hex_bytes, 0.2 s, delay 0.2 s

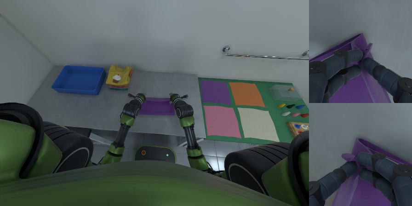R 140 714 406, 1 86 50, 43 45 -78, 0, tips 0 -13 146, 12 4 146, -12 4 146. L -95 713 410, 0 86 51, 49 -45 75, 0, tips 0 11 146, 12 -6 146, -12 -5 146. Base. Head 5 62. Camera 784, 0 88 47, 100 0 0

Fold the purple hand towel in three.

7BF8898008568277D8FFF8008008008008008008008008007B877D7F87B082B80AFF2800800800800800800800800800800800800800800
